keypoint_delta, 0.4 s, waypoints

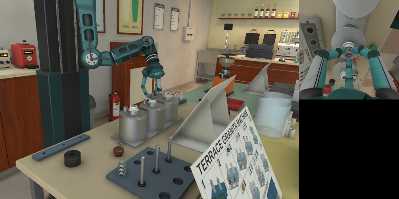R 29 279 983, 0 100 0, -54 0 84, 19, tips 0 -18 152, 15 9 152, -16 9 152. Base. Camera 1246, 1 29 96, 100 -5 0

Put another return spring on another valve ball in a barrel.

R500499500502499496497499504t500499500i501501500m499500500 B500500500
